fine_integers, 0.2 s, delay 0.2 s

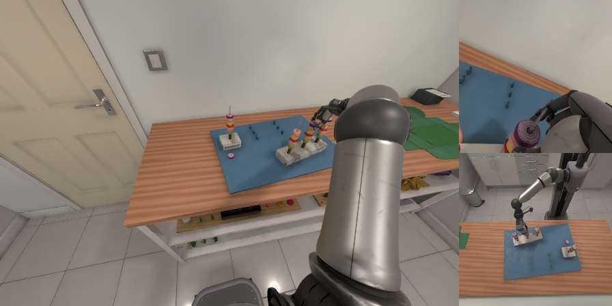R 559 -476 179, 13 35 -93, 94 -35 0, 20, tips 12 17 104, 13 62 105, 5 38 54, -8 36 48. Base. Camera 130 -21 546, 68 -16 -72, -23 -97 0
55944,-47595,17934,-23738,-16420,-4652,2038,1190,1693,10434,1313,6215,10512,514,3765,5360,-816,3606,4793,0,0,0

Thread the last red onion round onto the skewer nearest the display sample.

55953,-47548,19620,-23739,-16423,-4654,2754,1280,1156,10434,1315,6668,10512,514,3724,6092,-812,3337,5495,1,-3,-1
